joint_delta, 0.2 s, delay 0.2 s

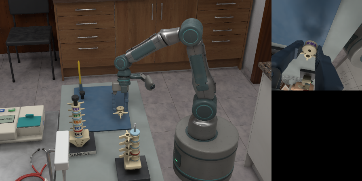R joints 19 9 118 19 59 -116, 441 -68 928, 3 29 -96, -100 7 0, 41. Torso joints 34. Base. Camera 614 1538 2044, -12 -84 -53, -99 14 0

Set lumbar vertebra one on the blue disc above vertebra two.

R398412517511488766490 B500500500
